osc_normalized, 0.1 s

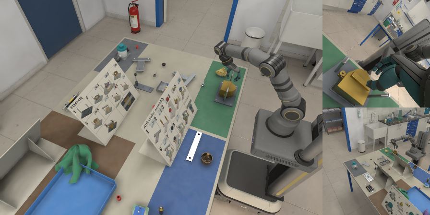R 379 -198 146, 0 3 -100, -100 7 1, 28, tips 13 19 105, 18 60 105, 4 60 106. Base. Camera 418 862 1032, 24 -59 -77, -93 -37 -1

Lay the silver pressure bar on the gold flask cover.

[0.000, 0.000, 0.000, 0.000, 0.000, 0.000, 0.30, 0.000, 0.000, 0.000, 0.000, 0.000, 0.000, 0.000, 0.000, 0.000, 0.000, 0.000, 0.000]
